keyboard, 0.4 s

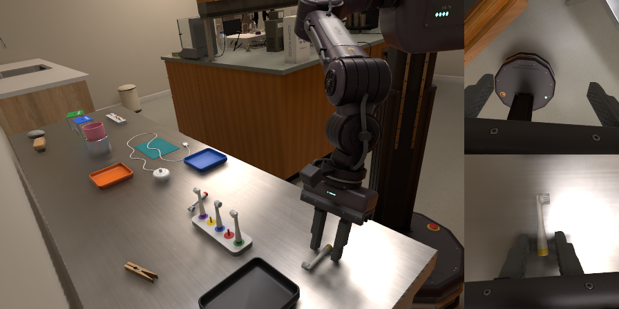R 121 402 407, -23 95 -21, -69 0 73, 30. L 457 121 533, 0 100 0, -100 0 10, 110. Camera 417, -5 45 89, 99 11 0

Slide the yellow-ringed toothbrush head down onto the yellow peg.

R> x30
